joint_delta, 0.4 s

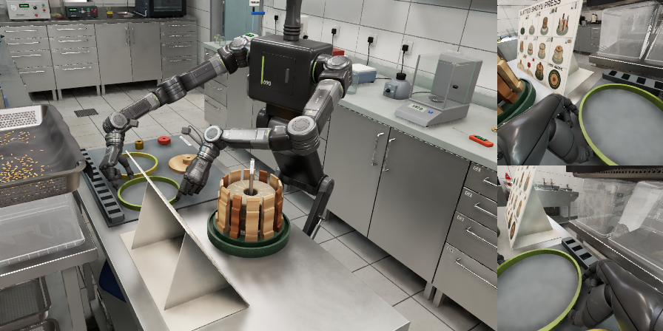R joints 60 30 -59 42 101 -49 -16, 638 -216 28, -13 48 -87, 96 27 0, 39, tips 12 11 124, 12 87 125, 6 44 72, -10 40 64, -21 39 58. L joints 65 13 -93 84 18 -73 132, 554 -33 27, 29 -40 -87, -81 -58 -1, 42, tips 12 -8 124, 13 -87 125, 6 -44 75, -10 -40 66, -22 -39 59. Torso joints 370. Base. Camera 1374 872 741, -71 -54 -45, -62 78 5

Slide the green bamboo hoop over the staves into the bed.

R499497500501502497498477t503512499i503484499m500500495r500500496l501501497 L500496500496500505499480t504487499i503514500m500500495r500500495l501499497 B500500500
